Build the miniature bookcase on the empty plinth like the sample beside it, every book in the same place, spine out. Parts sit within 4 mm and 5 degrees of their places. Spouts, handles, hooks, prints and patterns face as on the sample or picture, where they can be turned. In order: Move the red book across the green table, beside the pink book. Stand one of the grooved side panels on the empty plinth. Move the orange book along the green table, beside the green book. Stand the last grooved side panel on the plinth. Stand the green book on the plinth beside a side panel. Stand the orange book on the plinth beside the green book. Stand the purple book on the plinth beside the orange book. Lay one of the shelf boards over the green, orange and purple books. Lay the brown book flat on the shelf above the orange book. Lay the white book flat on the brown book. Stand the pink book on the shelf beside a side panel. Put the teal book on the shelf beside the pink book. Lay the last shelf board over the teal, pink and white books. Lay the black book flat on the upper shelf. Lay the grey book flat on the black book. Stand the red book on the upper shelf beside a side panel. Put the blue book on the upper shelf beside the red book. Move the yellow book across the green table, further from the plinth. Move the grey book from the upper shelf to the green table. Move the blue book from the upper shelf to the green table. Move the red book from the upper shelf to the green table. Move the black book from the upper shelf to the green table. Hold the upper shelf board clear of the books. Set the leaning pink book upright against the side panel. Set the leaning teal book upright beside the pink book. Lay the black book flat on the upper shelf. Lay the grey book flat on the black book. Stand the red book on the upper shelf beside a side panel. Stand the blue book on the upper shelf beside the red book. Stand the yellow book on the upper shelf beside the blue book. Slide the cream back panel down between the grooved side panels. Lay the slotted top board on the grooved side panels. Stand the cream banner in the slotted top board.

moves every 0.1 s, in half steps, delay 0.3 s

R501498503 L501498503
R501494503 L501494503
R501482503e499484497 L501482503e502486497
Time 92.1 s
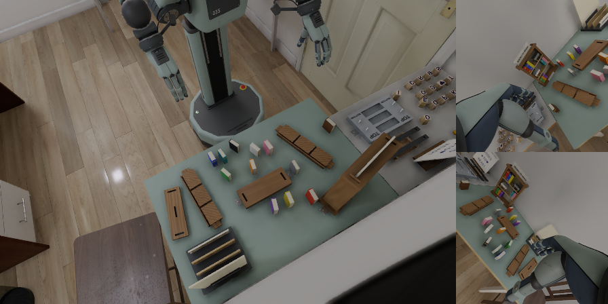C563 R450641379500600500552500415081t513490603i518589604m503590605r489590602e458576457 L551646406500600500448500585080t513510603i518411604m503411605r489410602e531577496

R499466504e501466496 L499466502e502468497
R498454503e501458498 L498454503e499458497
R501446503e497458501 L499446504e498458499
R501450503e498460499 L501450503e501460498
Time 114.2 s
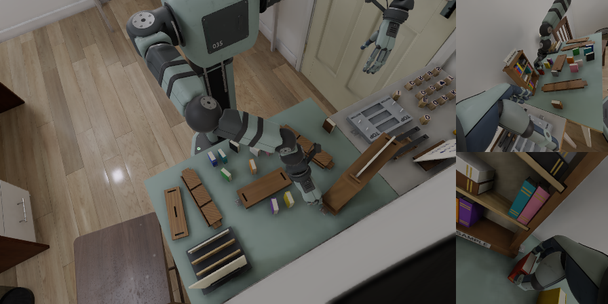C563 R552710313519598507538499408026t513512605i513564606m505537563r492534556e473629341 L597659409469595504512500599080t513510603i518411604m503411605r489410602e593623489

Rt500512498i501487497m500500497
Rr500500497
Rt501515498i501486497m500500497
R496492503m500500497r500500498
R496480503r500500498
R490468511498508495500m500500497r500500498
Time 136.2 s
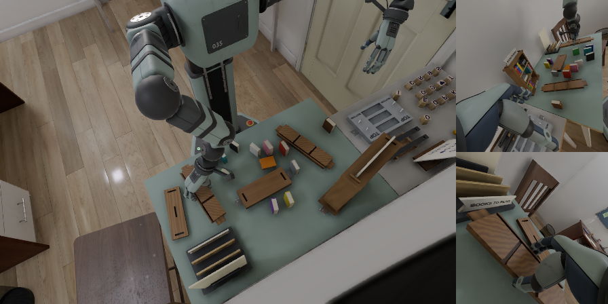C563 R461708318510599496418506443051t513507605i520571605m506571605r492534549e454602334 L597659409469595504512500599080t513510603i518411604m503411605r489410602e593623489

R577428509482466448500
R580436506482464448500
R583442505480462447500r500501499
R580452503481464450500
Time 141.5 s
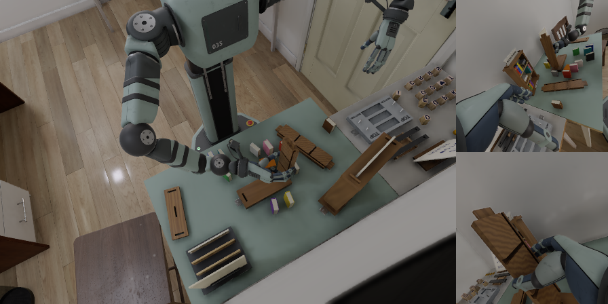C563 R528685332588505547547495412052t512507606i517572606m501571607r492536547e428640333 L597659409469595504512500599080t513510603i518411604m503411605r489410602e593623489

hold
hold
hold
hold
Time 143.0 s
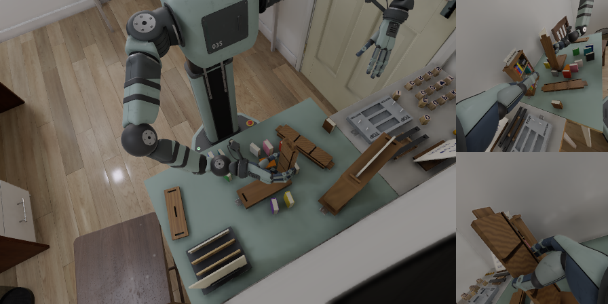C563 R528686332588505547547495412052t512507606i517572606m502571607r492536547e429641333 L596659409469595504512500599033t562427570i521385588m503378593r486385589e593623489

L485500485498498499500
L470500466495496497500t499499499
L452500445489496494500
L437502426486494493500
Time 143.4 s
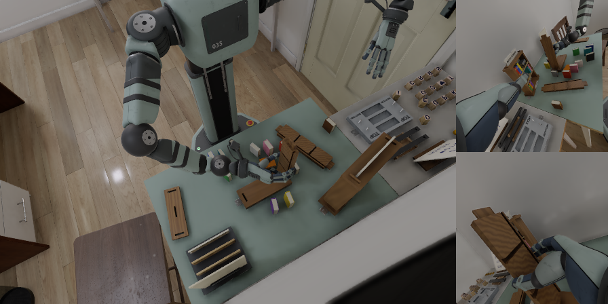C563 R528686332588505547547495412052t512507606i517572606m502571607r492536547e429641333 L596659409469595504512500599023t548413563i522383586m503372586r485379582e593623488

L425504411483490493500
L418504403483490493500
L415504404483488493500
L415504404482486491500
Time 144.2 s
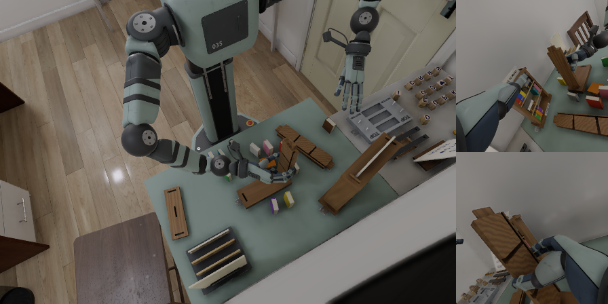C563 R528686332588505547547495412052t512507606i517572606m502571607r492536547e429641333 L570661375479596483501517598023t547413562i522383586m503371586r485378582e599613474

L414502410484480487500e454456320
L414502410485478485500e422458312
L418502412483478484500e391470319
L422504421484480487500e378488346
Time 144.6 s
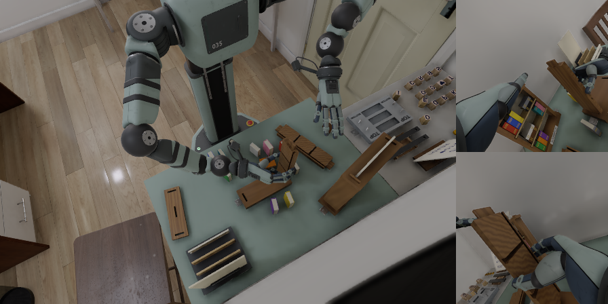C563 R528686332588505547547495412052t512507606i517572606m502571607r492536547e429641333 L553661354490595470491530595023t547413562i522383586m503371586r485378582e599600442

L434510436488484489500e386506382
L453518455491488491500
L475522478
L495520497496498498500
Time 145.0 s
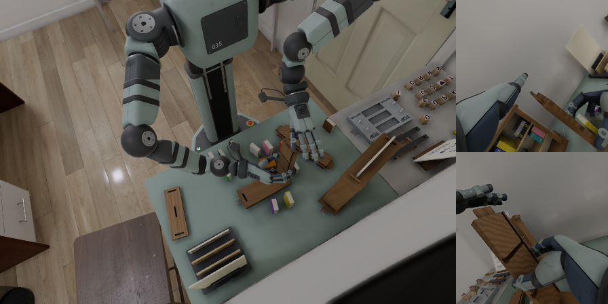C563 R528686332588504547547495412052t512507606i517572606m502571607r492536547e429641333 L534663332508590458479543588023t547413562i522383586m503371586r485378582e577593404

hold
L500502504
hold
hold
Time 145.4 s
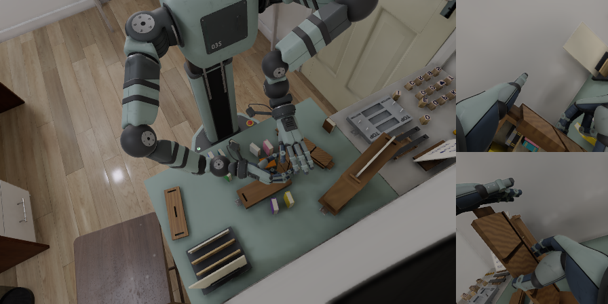C563 R528686332588504547547495412052t512507606i517572606m502571607r492536547e429641333 L530667327513588455477547585023t547413562i522383586m503371586r485378582e565597392

R499500502
hold
hold
hold
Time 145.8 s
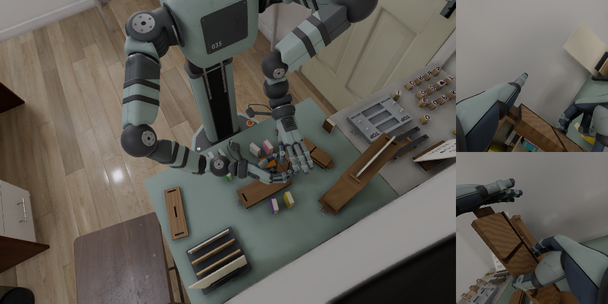C563 R528686332588504547547495412052t512507606i517572606m502571607r492536547e429641333 L529667327513588455477547585023t547413562i522383586m503371586r485378582e564597392

L501498503
L503498504
L503500506
L502500505
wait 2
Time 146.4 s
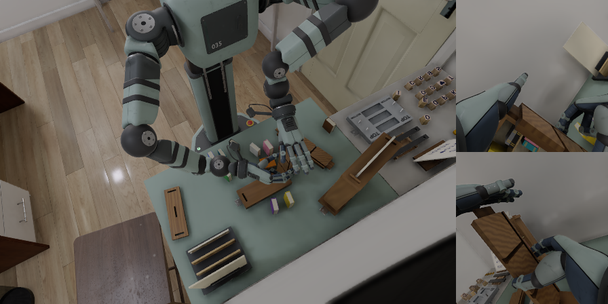C563 R528686332588504547547495412052t512507606i517572606m502571607r492536547e429641333 L530667327513588455477547585023t547413562i522383586m503371586r485378582e565597392

L502506501
L503516499501498498500
L504520500
L501520503
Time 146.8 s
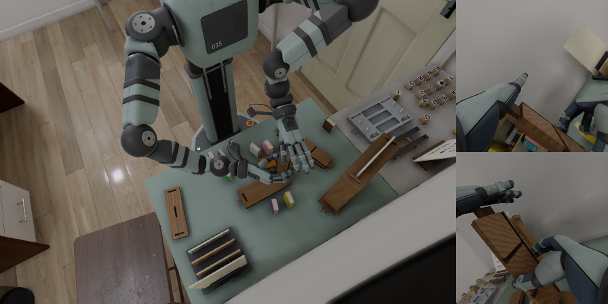C563 R528686332588504547547495412052t512507606i517572606m502571607r492536547e429641333 L530667327512588455477547585023t547413562i522383586m503371586r485378582e565597393

R501504503 L502522505t501500500
R501508503 L502526505
R501510503 L502528505
R499508502 L502528505t498500501
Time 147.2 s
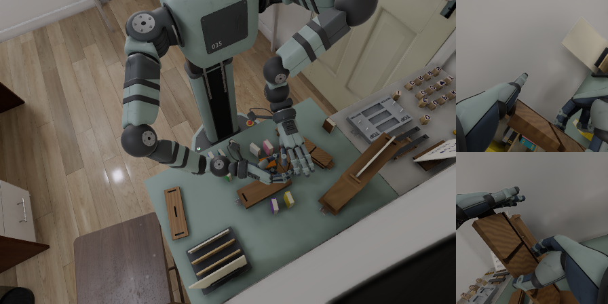C563 R528686332588505547547495412052t511507606i517572606m501572608r492536547e429641333 L531671327514588455477547585023t547413562i522383586m503371586r485378582e564599391

R499502502 L502528505t497499501
R499502502 L502532505
R500502500 Lt497499500
Lt500500499
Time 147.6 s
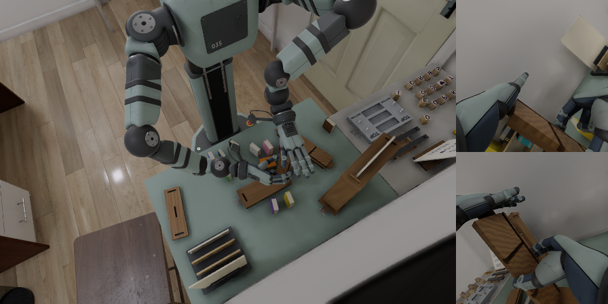C563 R528689332588505547547495412052t512508606i517573606m501572608r492536547e430643334 L531674327514588455477547585023t548413562i522383586m503371586r485378582e564601391

L500526504
L500520504
L501514503i500497497
L501510503t501500500
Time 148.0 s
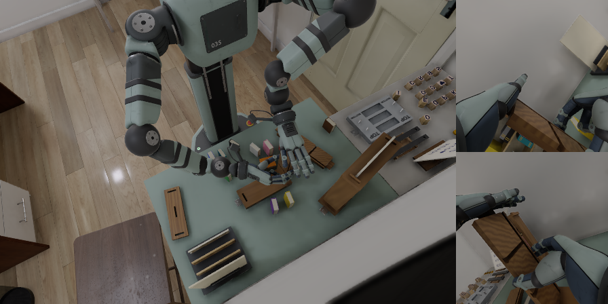C563 R528689332588505547547495412052t512508606i517573606m502573608r492536547e430644334 L531674327514588455477547585022t545412563i522383586m503371586r485378582e565601391

L500508504t502501500i500497497
Li500498497
Lt499500500i501498497
Lt499500500
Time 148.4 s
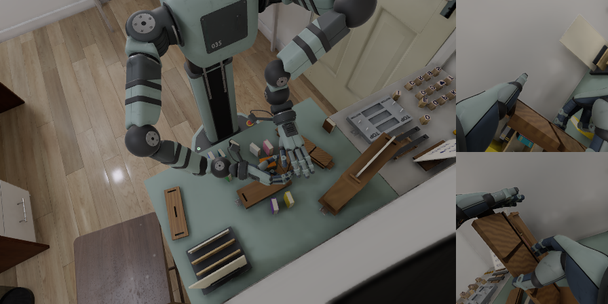C563 R528689332588504547547495412052t513508606i517573606m502572608r492536547e430644334 L531674327514589456477546586024t546413562i522381584m503371586r485378582e565600391

Lt499499500i500498498
Li500497497
Li500498498
Li500498497
Rt500511500i500493500m500494500
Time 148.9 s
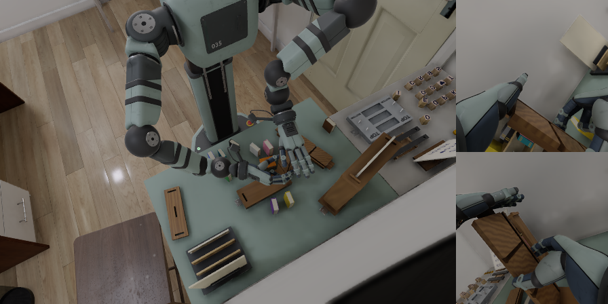C563 R528689332588504547547495412052t513508606i517573606m502572608r492536547e430644334 L531674327514588455477547585024t547413562i522380583m503371586r485378582e565600391

Rt500504500i500497500m500498500 Li500500499
Rt500499500i500501500m500501500 Lt500500501i500501501
hold
Ri500501500m500501500
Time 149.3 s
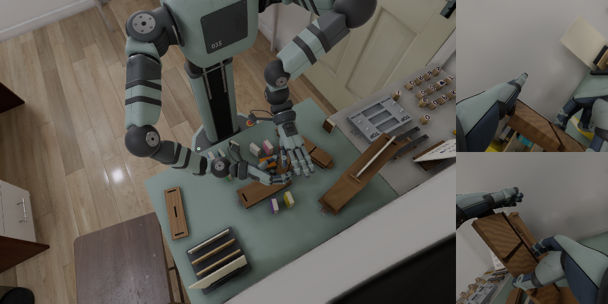C563 R528689332588504547547495412052t513508606i517573606m502572608r492536547e430644334 L531674327514588455477547585025t547413562i522378580m503371586r485378582e565600391

Rt500499500i500501500m500501500 Lt498499500
Rt500497500i500503500m499503499 Lt496499500
Rt500496500i500504500m499504499
Rt500494500i500505500m501505499r500499502 Lt499500500
Rt500493499i501505500m502506499r500498505 Lt502501500
R499498502t500494499i502504500m503506499r500498506 Lt501500500
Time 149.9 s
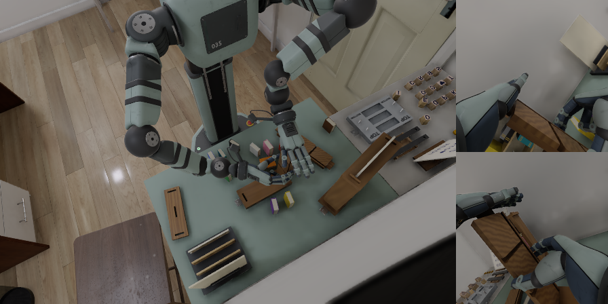C563 R528689332588505547547495412057t513505606i517575606m502575608r492536547e430644334 L531674327514588455477547585024t546413563i522379581m503371586r485378582e565600391

R488498496t500496499r500499505
R478498491i502502499m502502499r500499504
R479498493 Lt501500500
R485500499497500501500
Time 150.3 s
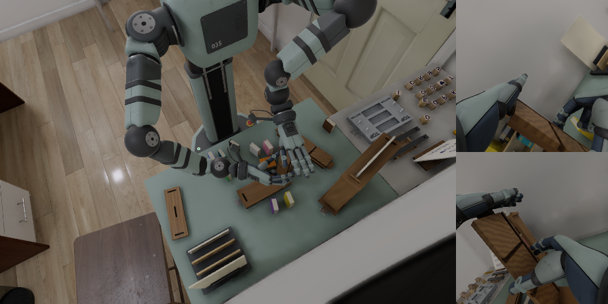C563 R528689332588505547547495412071t513498606i518582606m503581606r492535551e430644334 L531674327514588455477547585025t546413563i522379581m503371586r485378582e565600391

R493500501 Lt502500500
Lt502501499
Lt500500499
Lt496498500
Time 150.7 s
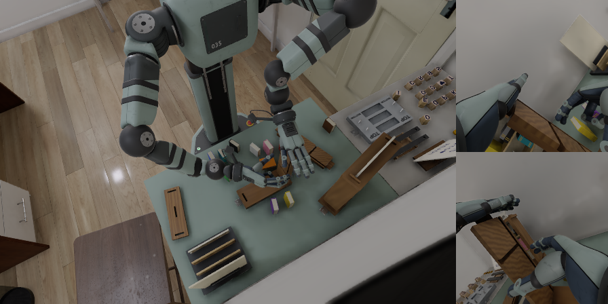C563 R523689330588505547547495412075t513496605i520583605m505583605r492534555e427643334 L531674327514588455477547585025t547413563i522379581m503371586r485378582e565600391

Lt498499500
Lt495498500
R502500501
R504502502 Lt497499500
Lt500501500
Lt502502500
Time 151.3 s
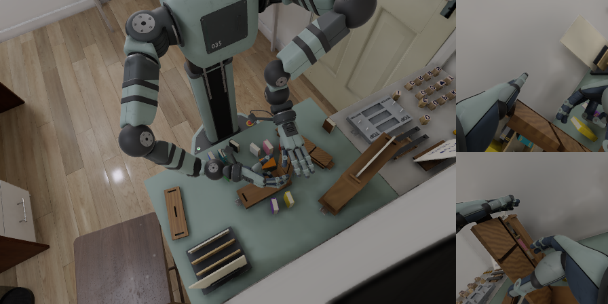C563 R523689330588505547547494412075t513496605i520584605m505583605r492534555e427643334 L531674327514588455477547585025t547413562i522379581m503371586r485378582e565600391

hold
Lt501500500
Rt500499499i499500500m500499500
Rt500498499i498502500m500488499
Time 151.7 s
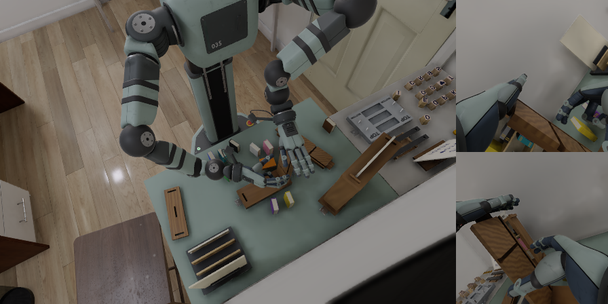C563 R524689330588505547547494412075t513496605i520584605m505583605r492534555e427643334 L531674327514588455477547585024t544412562i522379581m503371586r485378582e565600391

Rt500496499i495504500m499465486
Rt500495499i494504499m500457467 Lt501500500
Rt500496499i495503499m501468461
Rm501486470
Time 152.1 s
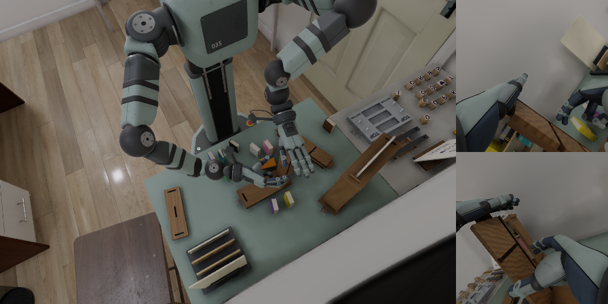C563 R524689330588505547547494412074t513495604i519585605m505577605r492534555e427643334 L531674327514588455477547585025t546413562i522379581m503371586r485378582e565600391

hold
Rt500499500
hold
Rt500508501i499497501 Lt499500500
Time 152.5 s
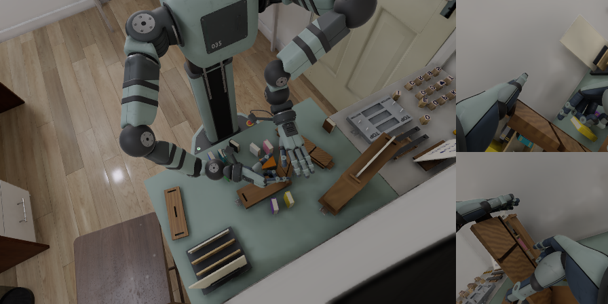C563 R523689330588505547547494412060t513490603i513589604m505537565r492534555e427643334 L531674327514588455477547585025t547413562i522379581m503371586r485378582e565600391

Rt500511501i499493501
Rt500506501i500490501
Ri500494501
Ri500496500
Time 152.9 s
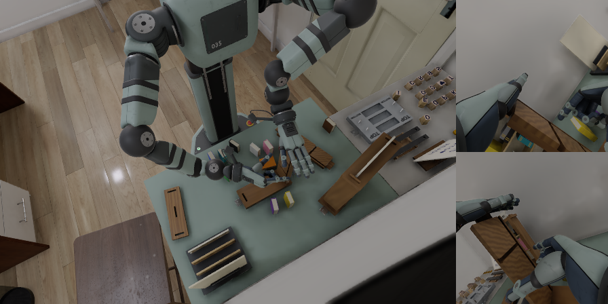C563 R523689330588505547547494412060t512490603i513589604m505537562r492534555e427643334 L531674327514588455477547585025t547413562i522379581m503371586r485378582e565600391

Lt501500500
Rt500501499
Rt500503500
Rt500504501i500496501
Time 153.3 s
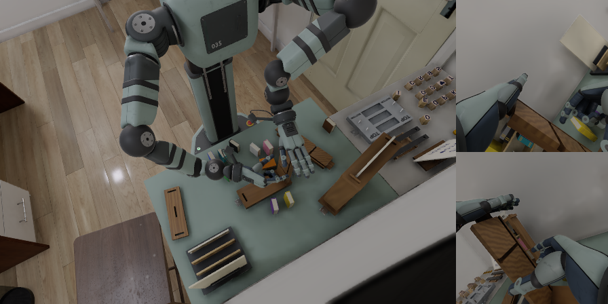C563 R524689330588505547547494412048t513497605i512579605m505537562r492534555e427643334 L531674327514588455477547585025t546413562i522379581m503371586r485378582e565600391

Rt500511501i500488501m500500498r500501498
R498500504497498501500t500501500i500501500m501500500r500500501 Lt499500500
R493500505490494502500t500505500i500496500m500500499r500501500
R482502509476488503500t500496499i500507499m500500501r500500501 L499510506
R470504514461480505500
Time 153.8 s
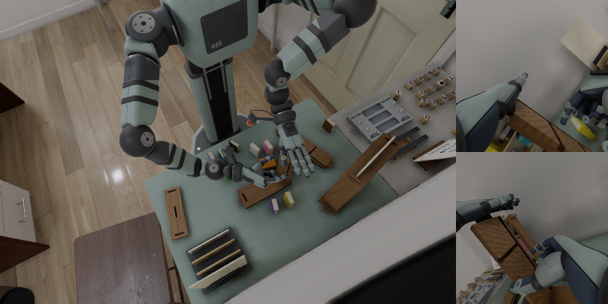C563 R523689330588505547547494412041t513501605i512574606m505537562r492534555e427643334 L531674327514588455477547585025t547413562i522379581m503371586r485378582e565600391

R463506519449474507500
R462510525441470510500
R467510528436466514500 L500502504
R474510527436464519500 L500492504e506498505
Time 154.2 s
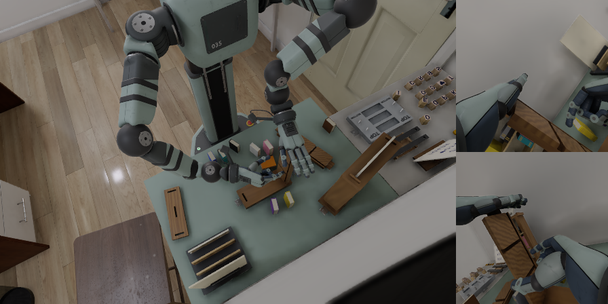C563 R519690332583516553555481419041t513502605i512576606m505537562r492534555e426641333 L531674327514588455477547585025t546413562i522379581m503371586r485378582e565600391

R485512528439464522500 L502480505e508496506
R496514529440466528500 L504468509500502500500
R507516531440466532500 L518472521504504502500
R517518532443468536500e574416505 L536486535506506505500
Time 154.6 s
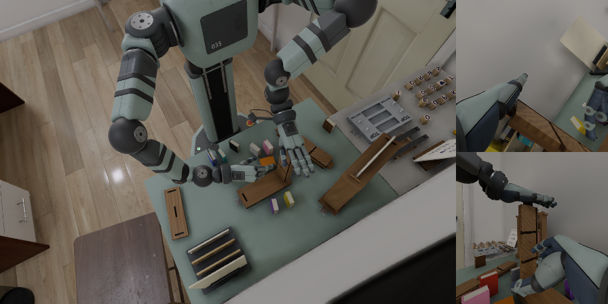C563 R511694338566550556575456450044t513501605i512578605m505537562r492534555e427630331 L531673327514589456477546586025t546413562i522379581m503371586r485378582e565600392

R527522530444470538500 L559500551509510509500
R533524528445470541500 L578510566514514512500
R533528528448472538500 L588512573516514513500e609518641
R527536526456476533500 L587512575516516513500e594536653
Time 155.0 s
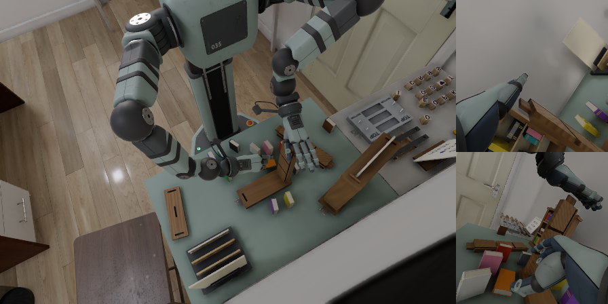C563 R511699343539584539592462490044t513501605i512578605m505537562r492534555e439612330 L535668331511590458478543587025t546413562i522379581m503371586r485378582e572596398

R519538519466484525500 L587516575516518513500
R509534509482492513500 L588518573514518512500
R501524503 L588520573514516512500
L586524570516516513500
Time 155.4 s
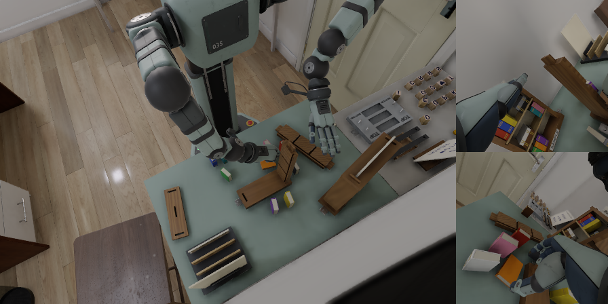C563 R517706347510599511598488517044t513501605i512578605m505537562r492534555e462599338 L551671344500594467483533593025t546413562i522379581m503371586r485378582e594598427

R496502500500500500500 L587526570519518512500
L590528574517516511500
L588530573516516513500
L586530572516516513500
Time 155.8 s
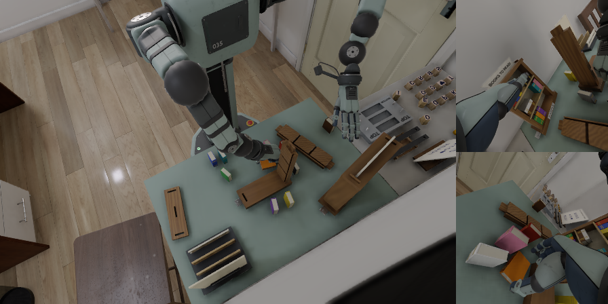C563 R519712349501600500597499523044t513501605i512578605m505537562r492534555e469600341 L572676362485597480494520598025t546413562i522379581m503371586r485378582e601607457

L578526566515514510500
L565524557513512509500
L548518541511510506500
L531510527507506504500
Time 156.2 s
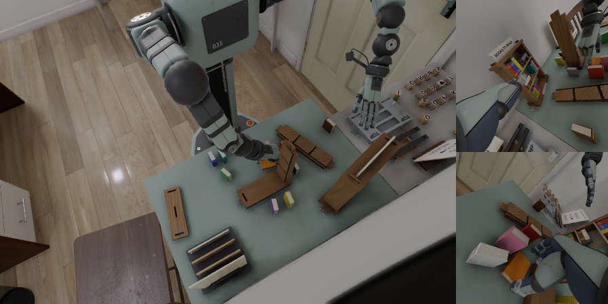C563 R519712349500600499597500524044t513501605i512578605m505537562r492534555e469600341 L592683379474596494506508600025t546413562i522379581m503371586r485378582e600613470

L517504516505504503500
L503500506
hold
hold
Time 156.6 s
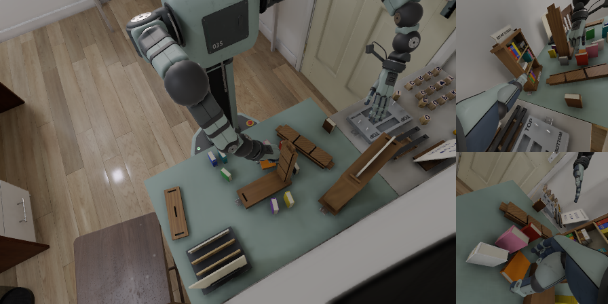C563 R519712348501600499597500524044t513501605i512578605m505537562r492534555e469600341 L603687388469595503512501599025t546413562i522379581m503371586r485378582e600613470

hold
hold
L496498500
R496498500 L495498497
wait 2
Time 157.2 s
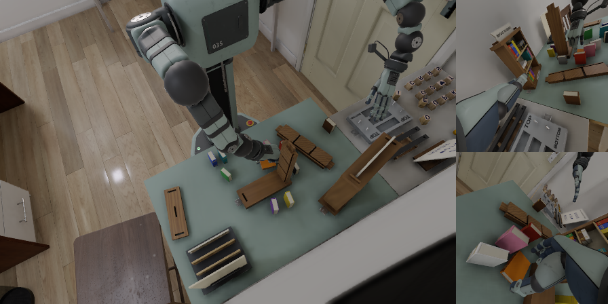C563 R519712349501600499597500524044t513501605i512578605m505537562r492534555e469600341 L604688389468595505513500599025t546413562i522379581m503371586r485378582e600612469

hold
R497506501 L496498503
R497514501
R497522501
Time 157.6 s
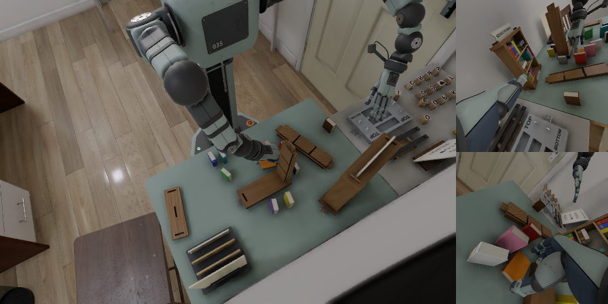C563 R518712348501600499597500524044t513501605i512578605m505537562r492534555e469600341 L604688389469595505513500599025t546413562i522379581m503371586r485378582e600612469

R497526501
R497524501500502500500
R497516501
R497508501
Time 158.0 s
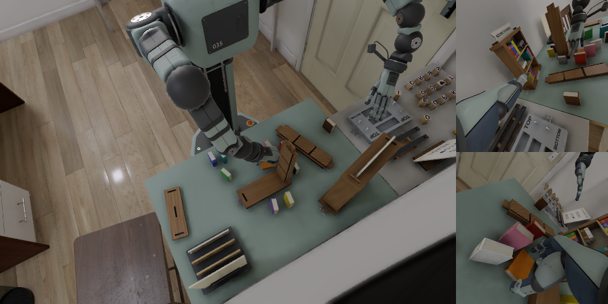C563 R518715348500600500597500524044t513501605i512578605m505537562r492534555e469603340 L604688389468595505513500599025t546413562i522379581m503371586r485378582e600612469

hold
hold
hold
Rt500503500i500496500
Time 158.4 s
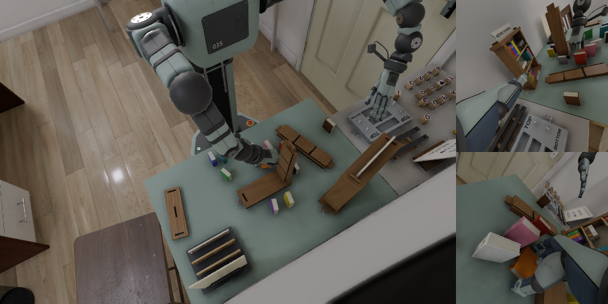C563 R518719348500600500597500523044t513501605i512578605m505537562r492534555e470607340 L604688389468595505513500599025t546413562i522379581m503371586r485378582e600612469

Rt500505500i500495500
Ri500495500
Rt500504500i500495500
Rt500503500i500495500
Rt500503500i500495500
Rt500503500i500499500
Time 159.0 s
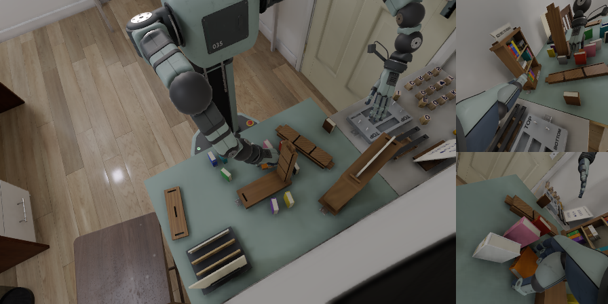C563 R518719348500600500597500523038t513505605i512573605m505537562r492534555e470607340 L604688389468595505513500599025t546413562i522379581m503371586r485378582e600612469

Ri500496500
Rt501508500i501491500m500500498r500500498
Rt501512500i502486499m500500497
Rt501512499r500500497
Rt501514499i501487498m500500497
R497494501m500500497r500500498
R497484501r500500498
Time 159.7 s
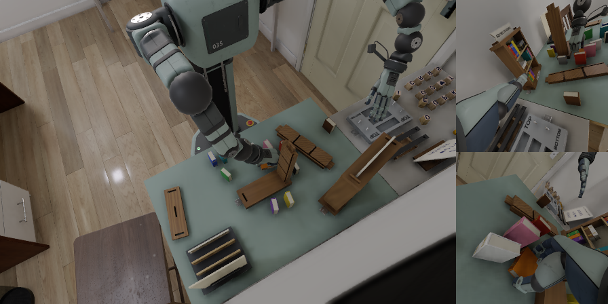C563 R518719348500600500597500523033t513507605i513568606m505537561r492534554e470607340 L604688389468595505513500599025t546413562i522379581m503371586r485378582e600612469

R488472496499496497500m500500497r500500498
R472462488500488496500
R451458477500480496500m500500498r500500498
R430456466498472495500m500500498
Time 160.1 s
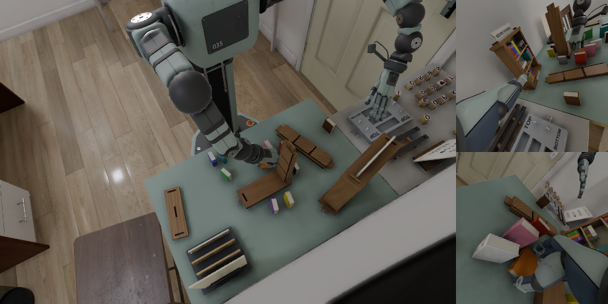C563 R518718348500600500597500523032t513508605i513568605m505537557r492534551e470605340 L604688389468595505513500599025t546413562i522379581m503371586r485378582e600612469

R415456460499464493500
R406454455500460491500m500501498r500501498
R401456453500458491500
R400466454498456495500
